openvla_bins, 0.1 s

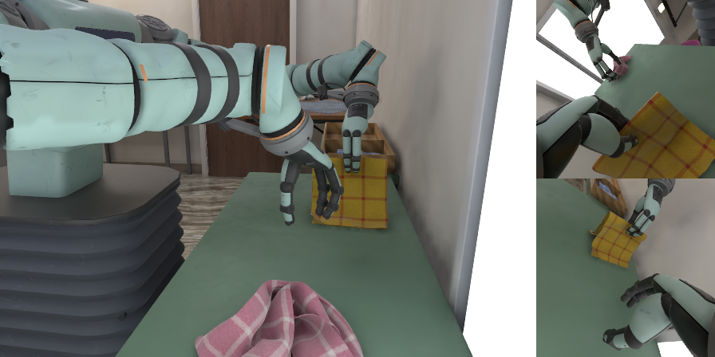R 53 47 557, -3 96 26, 80 -13 59, 46, tips 13 10 104, 18 69 105, 3 69 105. L 152 -23 746, 2 96 29, 22 -29 93, 1, tips 13 -34 103, 17 -47 104, 4 -47 104. Base. Camera 297, -1 -96 -29

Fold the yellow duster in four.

128 128 128 128 128 128 145 128 128 128 128 128 128 128 128 128 128 121 126 128 127 128 0 128 128 128 128 128 128 128 128 128 128 128 128
